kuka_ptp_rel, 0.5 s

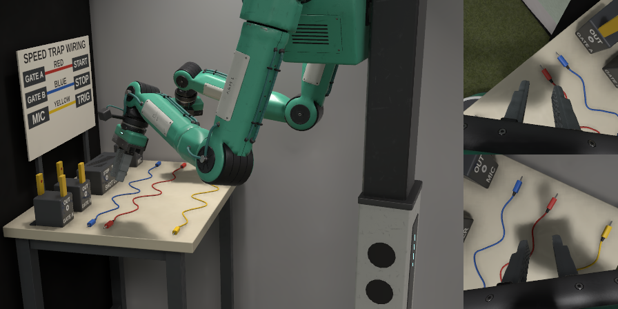R joints 12 -3 -4 95 -18 -90 45, 591 -251 147, 29 -26 -92, -68 -73 -1, 31. L joints 12 11 -29 101 -6 -102 79, 534 194 146, 24 29 -93, 79 -61 1, 31. Torso joints 930. Base. Camera -343 1430 633, 39 -87 -28, -91 -41 -1

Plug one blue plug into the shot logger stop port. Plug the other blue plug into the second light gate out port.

R: PTP_REL {A1 16.92, A2 -2.46, A3 7.19, A4 -29.91, A5 -7.84, A6 6.89, A7 22.47}
L: PTP_REL {A1 8.68, A2 -10.53, A3 6.92, A4 -22.40, A5 -7.05, A6 1.16, A7 20.80}
